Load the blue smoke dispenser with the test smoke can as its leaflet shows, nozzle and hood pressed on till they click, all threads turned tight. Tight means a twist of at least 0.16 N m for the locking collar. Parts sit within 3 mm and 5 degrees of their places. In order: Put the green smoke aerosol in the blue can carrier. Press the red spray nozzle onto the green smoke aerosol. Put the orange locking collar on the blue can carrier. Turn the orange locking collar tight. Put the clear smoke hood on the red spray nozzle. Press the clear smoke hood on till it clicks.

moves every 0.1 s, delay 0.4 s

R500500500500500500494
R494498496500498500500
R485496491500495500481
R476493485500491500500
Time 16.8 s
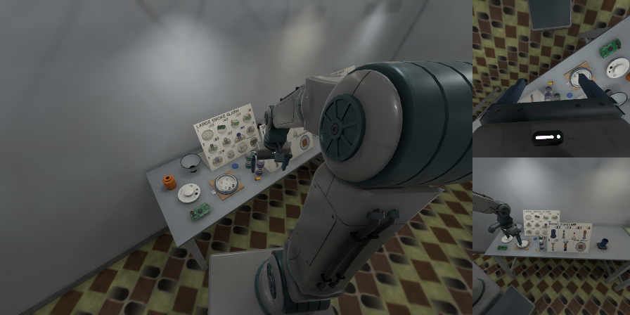C545 R537623359501600499400501491110e539518284

R471492482500487500485
R469492481500484500500
R468492481500483501500
R469492481500483501500
R470492481500485500500
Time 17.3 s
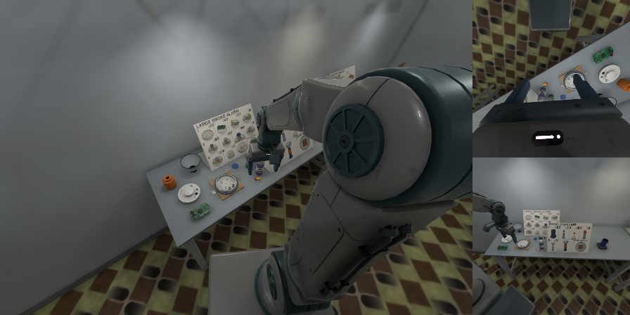C545 R528620353501600500402501478074e539518278

R473493483500488500500
R478494487500492501497
R486496492500495501500
R494498496
hold
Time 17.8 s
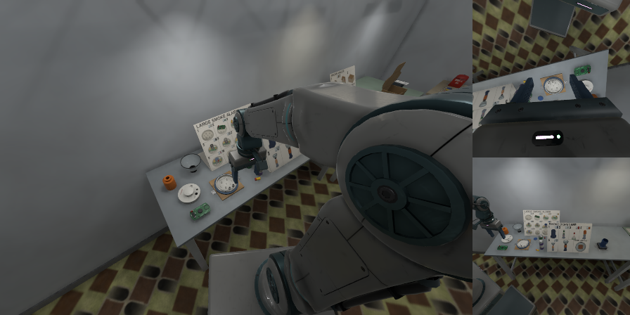C545 R512616344501600500412501452074e539518270

hold
hold
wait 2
B502500495
B505500487
B508500477
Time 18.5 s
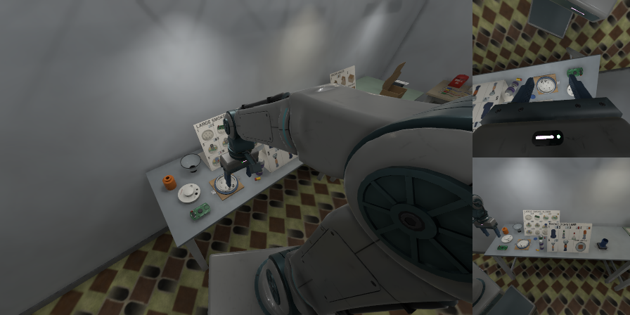C545 R508615341500600500414500448071e539518268

B511500468
B515499460
R501500501 B518499453
B520499447
B522499441
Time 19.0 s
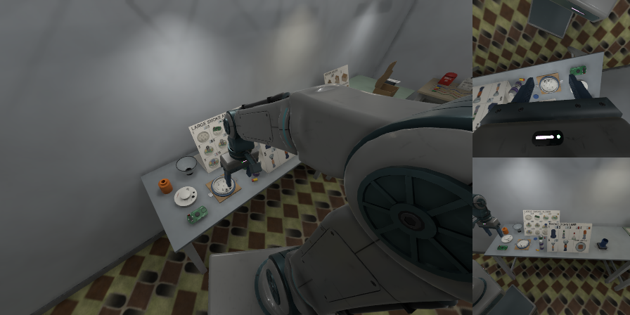C545 R509615341500600500414500448071e539518269

B525498434
B527498428
B529498425
B530498422
R501500500500501500500 B530498419
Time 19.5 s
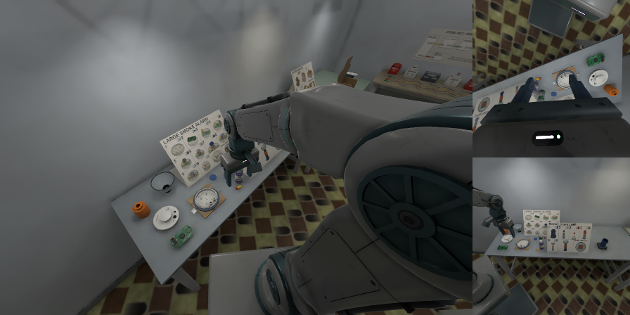C545 R509615342500600500414500448071e540518269

B531497416
B532497415
B532497416
B531497419
B530497421
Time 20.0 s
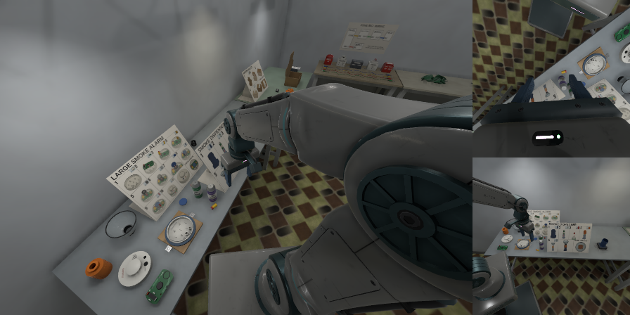C545 R509615342500600500414500449071e540518269

B529498424
B528498428
B526498431
B524498435
B522498442
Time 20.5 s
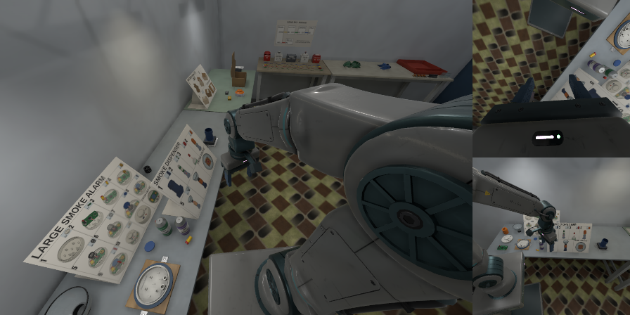C545 R509615341500600500414500449071e539518268

B520498450
B517499457
R499500499 B513499465
B510499472
B507499479
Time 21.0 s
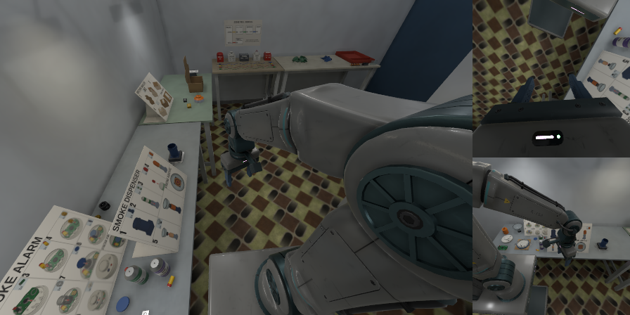C546 R509615341500600500414500449071e539518268

R500499500500499500500 B504499488
B502499497
B502499505
B503499512
B505499521
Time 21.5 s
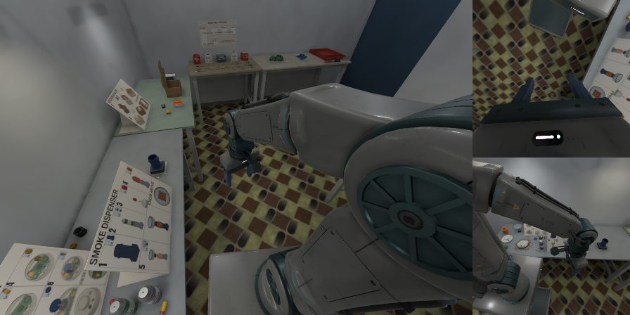C546 R509615341500600500414500449071e539518268

R499500500 B508499529
B511500537
B513500544
B514500551
B516500557
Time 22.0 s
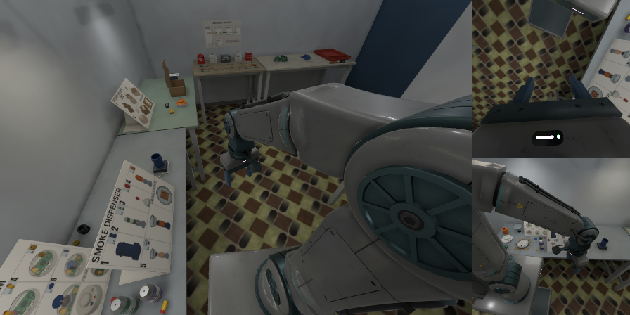C545 R508615341500600500414500448071e539518269

B518500564
R500501500 B519501570
B520501577
R499500499 B522501581
B524502584
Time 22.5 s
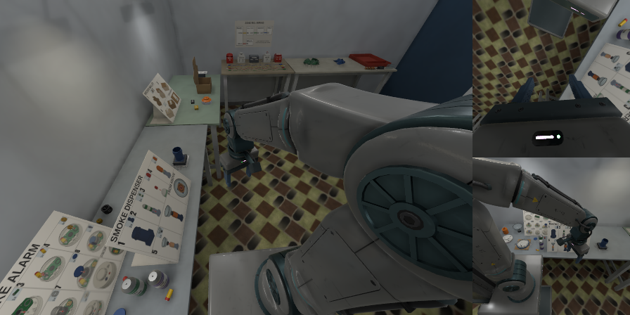C545 R508615341500600500414500448071e539518269

B524502588
B525502591
B525502592
B526503594
B526503595
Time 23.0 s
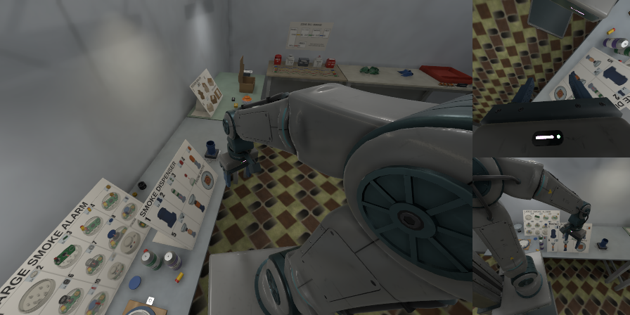C546 R508615341500600500414500448071e539518268

B527503593
B526503591
B526503590
B525503587
B524503583
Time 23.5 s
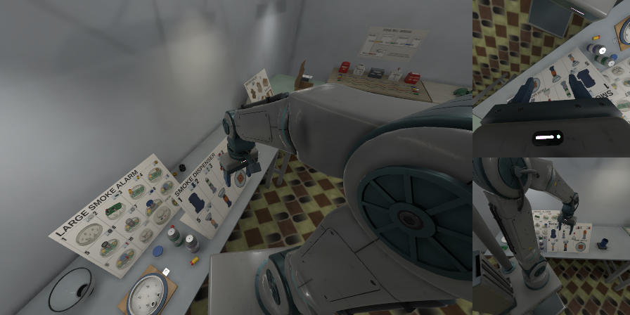C545 R508615341500600500414500448071e539518269

B523503579
B522503575
B521503569
B520502563
B518502557
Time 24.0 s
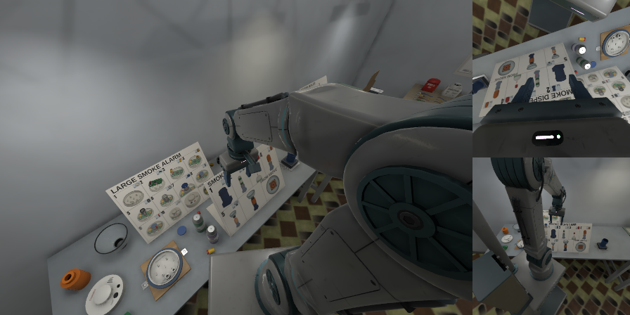C545 R508615341500600500414500448071e539518269

B516502553
B514502547
R501500500 B512502540
B510502533
B508501527
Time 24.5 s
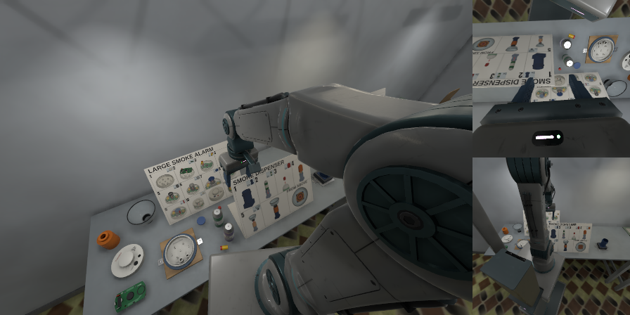C546 R508615341500600500414500448071e539518268

B506501520
B504501513
R501499500 B502501507
hold
hold
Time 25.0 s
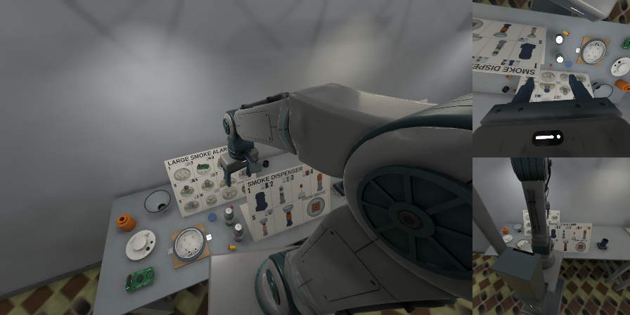C545 R508615341500600500414500448071e539518269

hold
hold
R495509497499497500500 B500500500
R490518495499493499500
R486523493498489498500
R485525492497487498500
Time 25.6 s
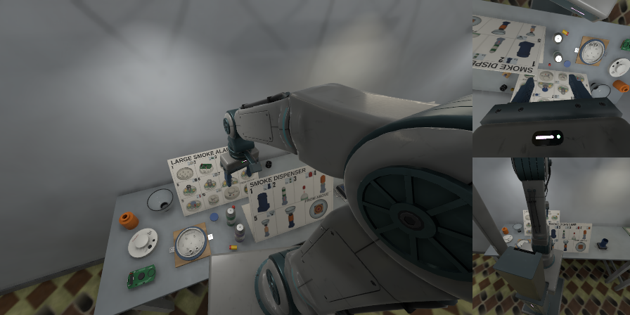C545 R509615341500600500414500448071e539518268

R486526493497485498500
R487528495497484497500
R489529497497483497500
R493530500497483497500
R498532502498483497500
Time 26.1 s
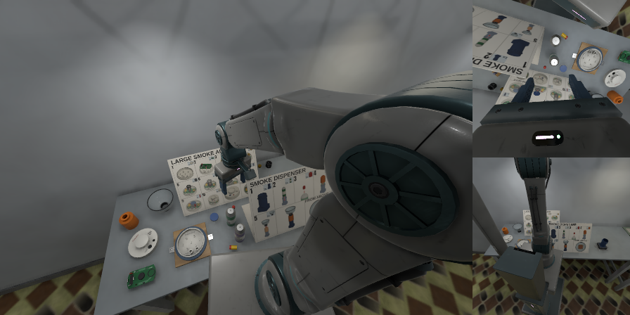C545 R503625338503600497424500435071e536518278

R502535504498484497500
R504536504499488497500
R504535504499492498500
R503530502500496499500
R502522501
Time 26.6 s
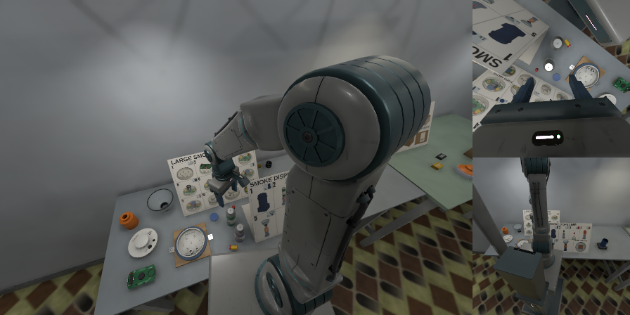C545 R499642338510599494448500414071e529521294

R500512500
hold
hold
hold
R501512500500500500496
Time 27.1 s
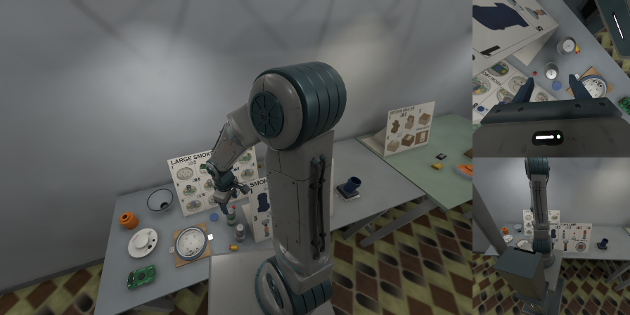C545 R500657339514599493458500409071e523526306

R502525499
R502534499
R501536500
R500532500
R499525500
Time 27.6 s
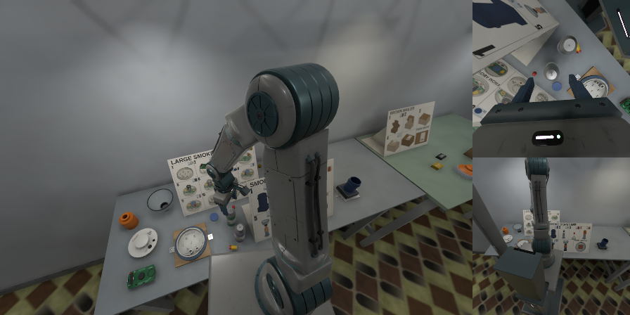C545 R500661339514599494458500409067e521528311

R500513500
hold
hold
R500500500500500500460
R500500501500500500460
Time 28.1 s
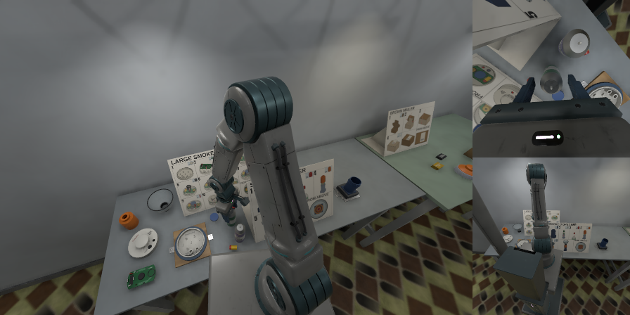C545 R501677339514599493458500409067e513536321

R500500500500500500460
R500500500500500500460
R500500500500500500490
R500500500500500500490
R500500500500500500490
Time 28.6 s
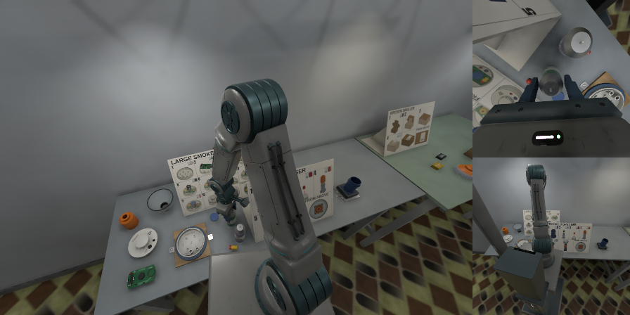C545 R501677339514599493458500409044e513536321

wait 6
R500487501
R501474503
R504466512
R507464524
R512465535
R518467540
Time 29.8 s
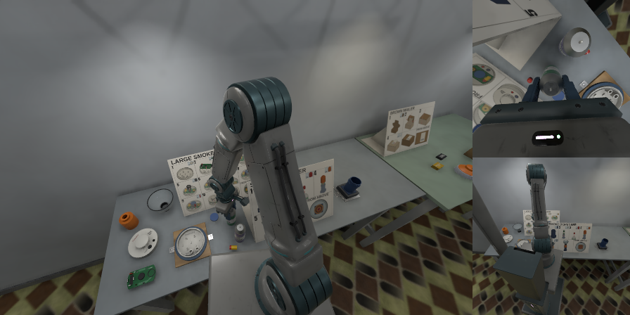C545 R501670340514599494458500409044e516533318

R522470541
R526473542
R530475540
R534477538
R537479536
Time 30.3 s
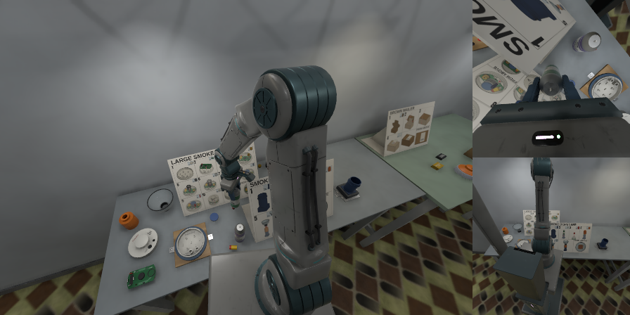C545 R508654357514599493458500409044e528528313

R540481534501500500500
R543482531501501500500
R545483529500503500500
R546484526500508500500
R548486523500513500500
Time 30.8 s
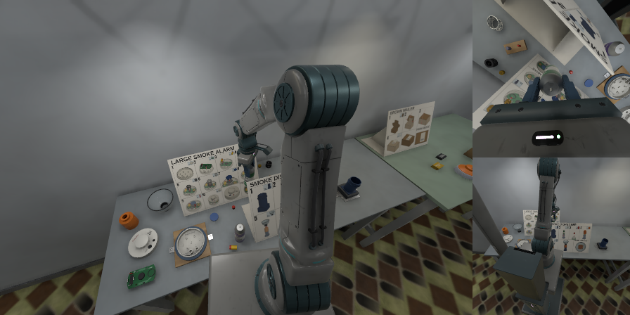C545 R526642377513599493458500409044e536528315

R549487520501516499500
R550489517501518499500
R550490515500519500500
R550491512500519500500
R551492510500519500500
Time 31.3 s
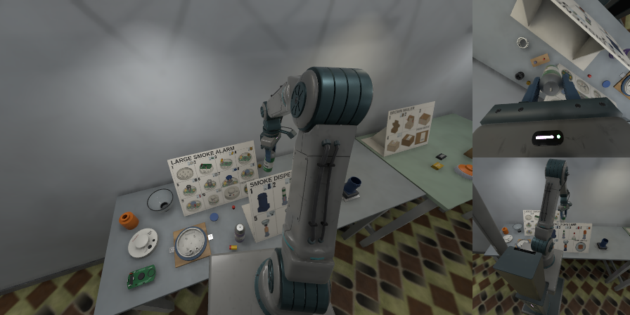C545 R551634390512599491442500418044e544531320

R551492508500519500500
R553493507500518500500
R555495505500517500500
R555496502500514500500
R555496500500510499500
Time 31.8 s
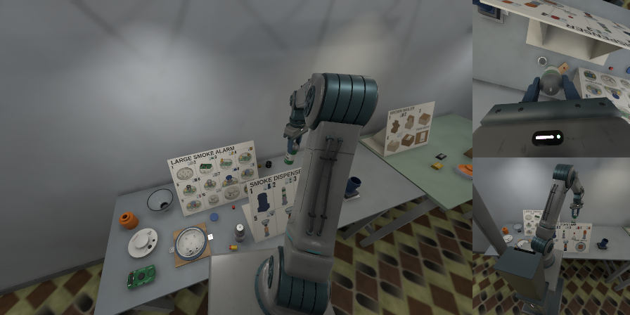C545 R578630397508599487418500443044e553536326

R555497498501505499500
R556498497
R556499495
R555500493500500500500
R554502491
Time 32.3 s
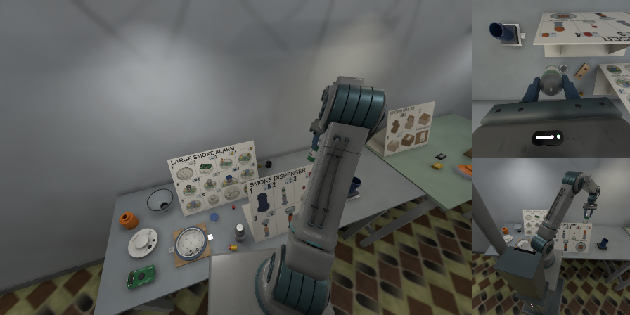C545 R607628398506599486407500463044e566543331

R554504489
R554507487
R552510486
R545516486
R535522487
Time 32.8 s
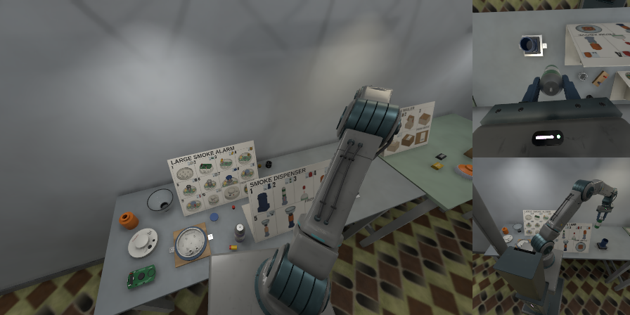C545 R636628394505599486407499463044e581553333

R520524492
R509521496
R502513499
hold
hold
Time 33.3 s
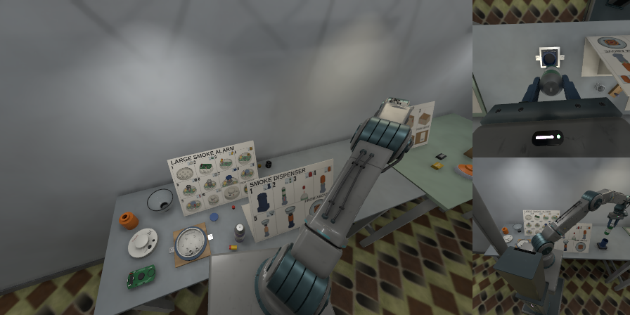C545 R657638387505599486407499463044e593564333

hold
R503505491
R506510483
R505515484
R502517492
R500517498
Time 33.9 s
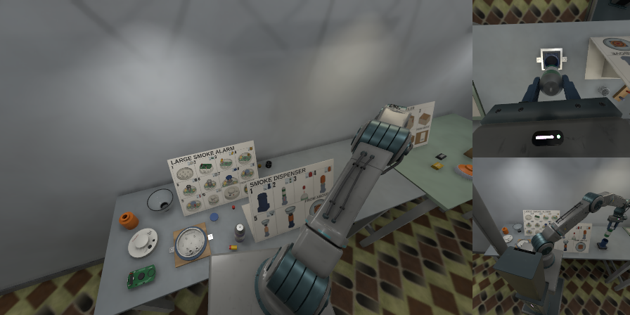C546 R658641387505599486407500463044e594565333

R500513500
R500511500
R500513500
R500518500
R500522500
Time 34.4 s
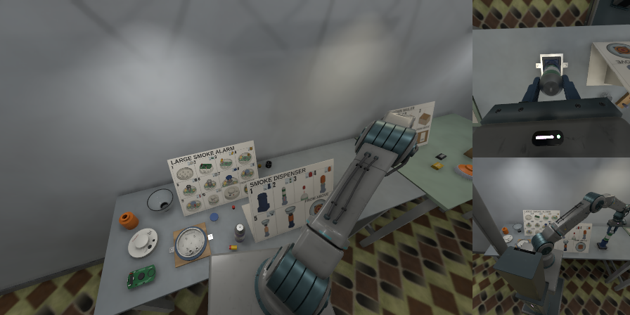C546 R660650381505599486407500463044e596565332

R500524500
R499525500
R499522500
R500516500
R500511500
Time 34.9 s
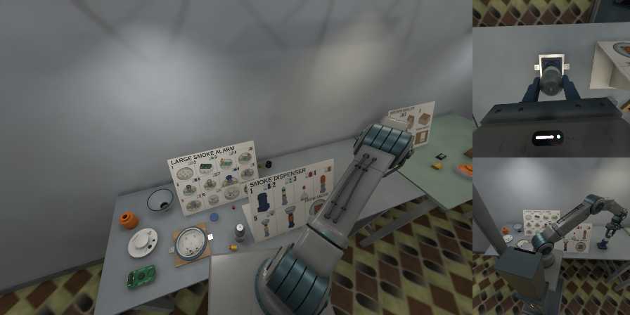C545 R660659382505599486407500463044e597569334

R500508500
R500504500
hold
hold
R500500500500500500524
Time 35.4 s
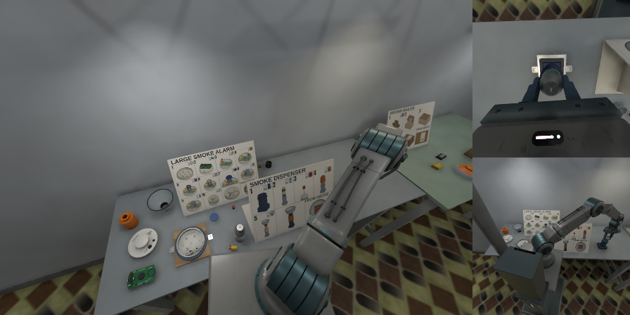C545 R660669381505599486407500463044e599573335

hold
hold
hold
hold
hold
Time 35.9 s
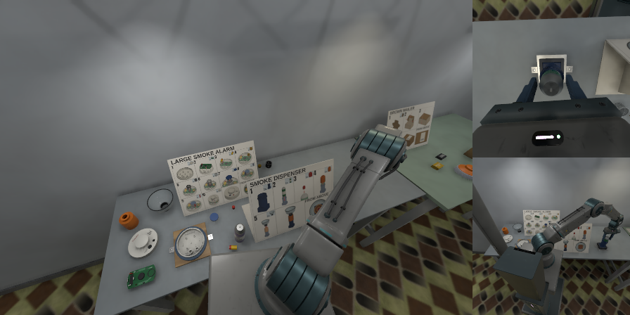C545 R660669382505599486407500463068e599573335

R500487500
R499473501
R494462505500501499500
R486460511
R473465519500502500500
R461474523500502501496
R452482522500502501500
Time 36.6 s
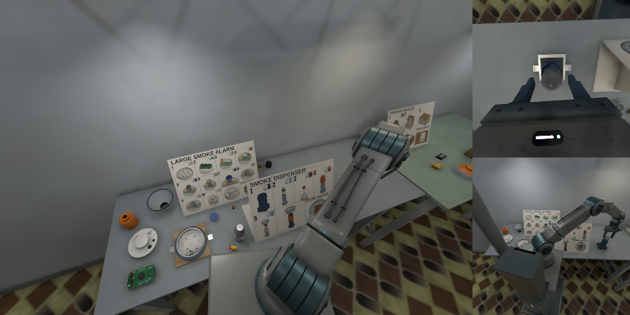C545 R659660382506599486407500463068e597569334

R448486519500503500500
R446489514500503500500
R445492509499503500494
R444494505499503501500
R444496502500503501497
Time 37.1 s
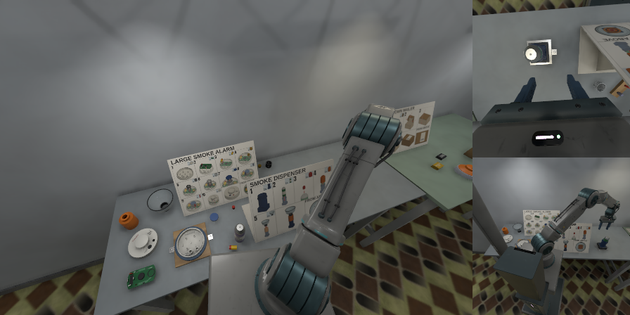C545 R638647393505599486406500467064e584558336

R443497498500503500500
R443498496500503500497
R443499494500503501500
R444500491500503501496
R445501489
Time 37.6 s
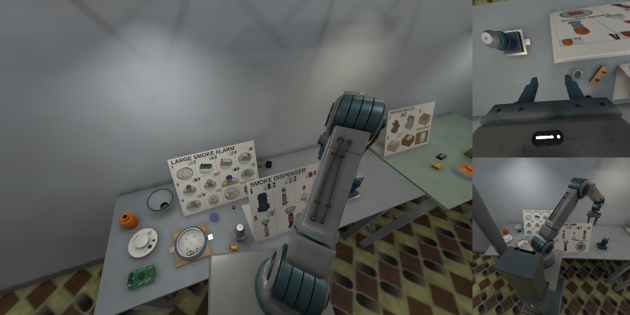C545 R609644395505599486404500472055e568547334

R444501487500502500497
R445502485499502500500
R446504484499502501500
R447505482500502501500
R447506481500501500496
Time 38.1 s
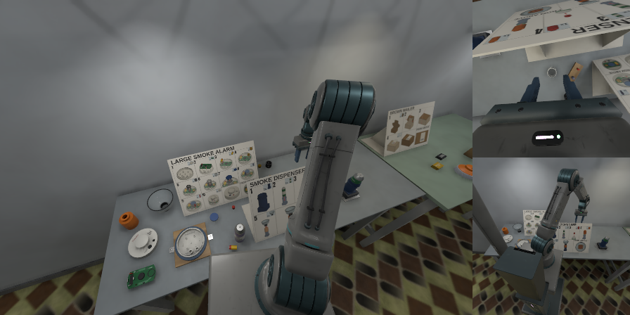C545 R579644390504599486403501477045e554538328

R447507480
R448509479
R449510478
R450511477
R450514476
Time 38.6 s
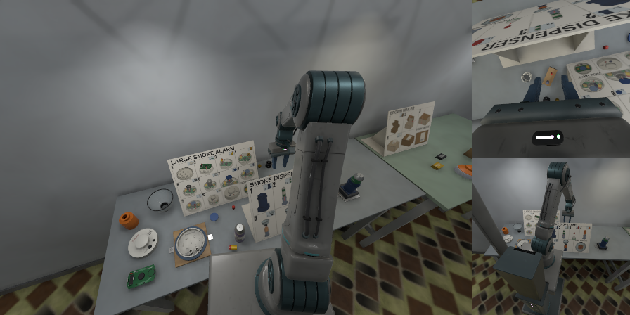C545 R551647380504599486402501479041e542532322

R451517476
R453520476
R455524476
R459531478
R465537482
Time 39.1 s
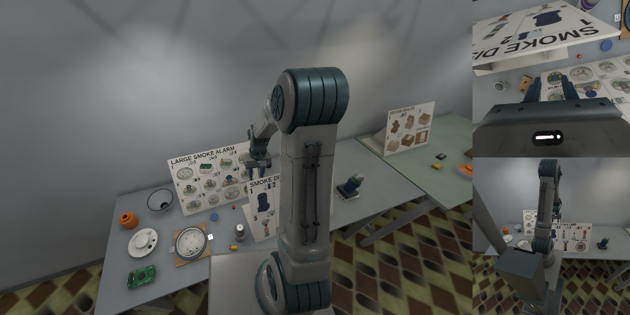C545 R524654368504599486402501479041e532530318

R476542488500501501500
R486542494
R494536498
R499527500
R501514500
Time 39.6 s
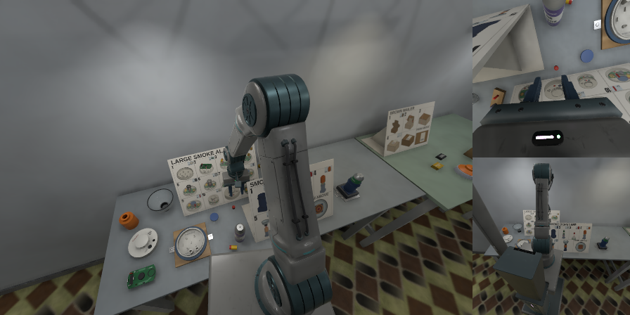C545 R504671358504599486402501479041e520537326

R501505500
R500500500
hold
hold
hold
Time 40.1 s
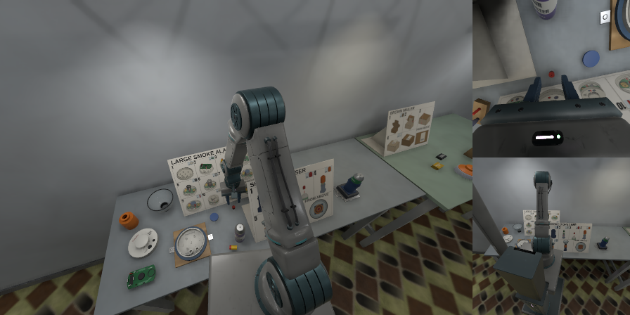C545 R503683357503599486402500479041e516545334

R500509500500500500494
R500519501
R500525501
R500526500
R500522499
R500516500
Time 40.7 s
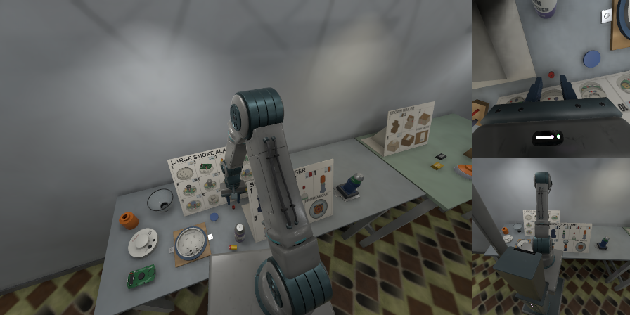C545 R503688357503599486402500479035e516547336

R500508500
hold
hold
R500500500500500500465
hold
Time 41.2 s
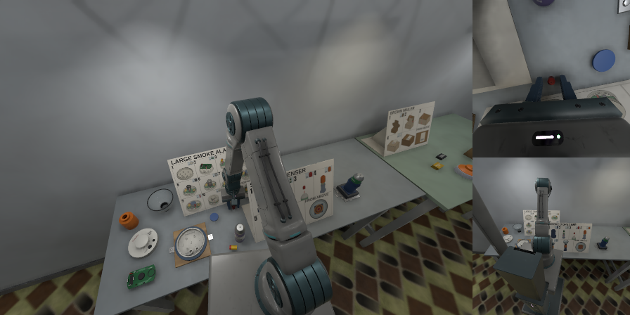C545 R503697357503599486402500479035e513555342

hold
hold
hold
hold
R500487500
R499474500
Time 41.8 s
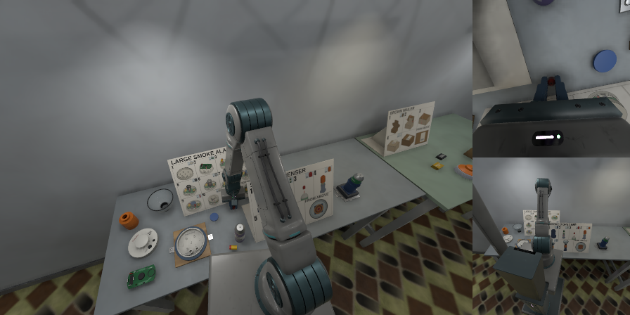C545 R503697357503599486402500479015e513555342

R498461501
R497455502
R501450506499503500500
R509450511499506500500
R519453516500507500500
R528458519500508500500
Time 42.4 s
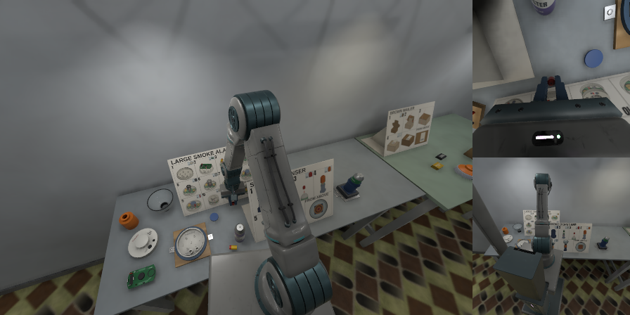C545 R502682358503599486402500480015e516544333

R535464521500509500500
R540469521499510500500
R544474521499511500500
R546478521500511500500
R547481520500511500500
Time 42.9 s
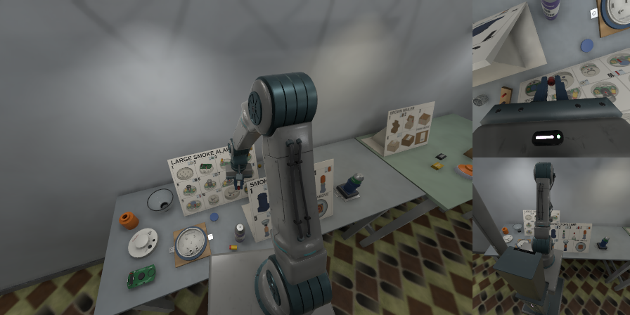C545 R513658366501599486400500493015e527532321

R548483520500511499500
R550486519500511499500
R551488518500510500500
R551489516501510500500
R552490516501510500500
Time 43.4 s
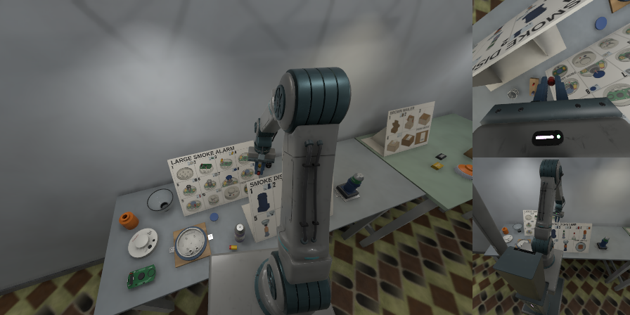C545 R537647377498599485401500513015e537531320

R552491515500510500500
R553492514500509499500
R553494512500508499500
R553494511500507500500
R554495510500504500500
